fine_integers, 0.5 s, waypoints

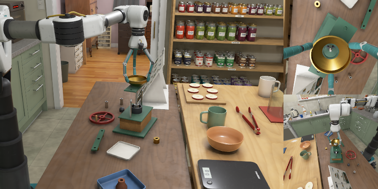R 657 -56 254, 0 0 -100, -92 40 0, 93, tips 0 -53 199, 46 27 199, -45 26 199. Base. Camera 564 -1395 700, 8 93 -37, 100 -8 3
65724,-5623,25401,17249,-26254,-20,9317,0,-5347,19894,4627,2714,19946,-4457,2646,19946,0,0,0

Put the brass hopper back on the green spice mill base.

65719,-5659,20547,17262,-26244,-7,7845,0,-2551,19518,1227,114,19146,-1098,542,19246,9,8,1
